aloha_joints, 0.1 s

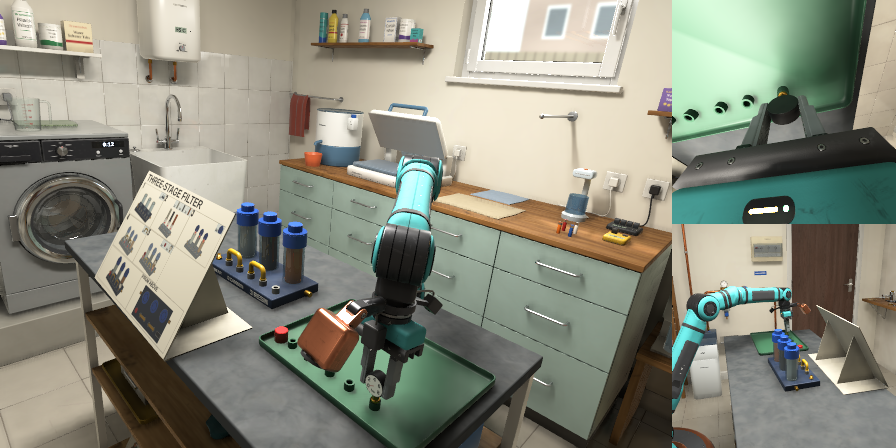R joints -71 27 69 -3 79 35, 361 830 914, 8 6 -99, -59 81 0, 38. Base. Camera 528 1410 1378, -13 -94 -31, -99 11 7
[-1.239, 0.470, 1.197, -0.061, 1.385, 0.613, 0.35, 0.000, 0.000, 0.000]

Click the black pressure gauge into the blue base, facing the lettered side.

[-1.239, 0.469, 1.194, -0.060, 1.387, 0.612, 0.00, 0.000, 0.000, 0.000]
